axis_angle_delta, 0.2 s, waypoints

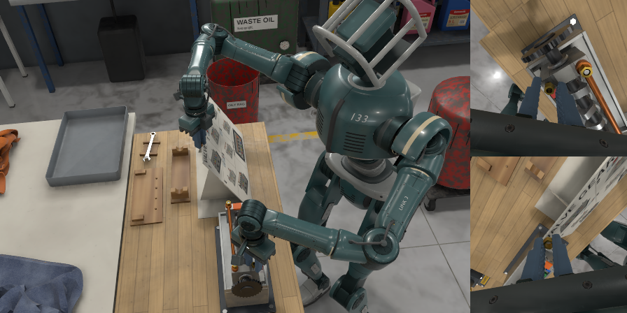R 415 -285 316, 0 -2 -100, -96 -27 1, 12. L 517 80 179, -1 -1 -100, 17 -98 1, 22. Base. Camera 968 645 1257, -43 -59 -68, -78 63 -5

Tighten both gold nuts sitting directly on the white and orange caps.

right position: -0.9 5.4 -0.1; rotation: 0.06 0.01 1.00 8.5; gripper: 0.0
left position: 0.0 0.0 0.0; rotation: -0.28 0.07 0.96 0.8; gripper: 0.0
base: 0.0 0.0 0.0
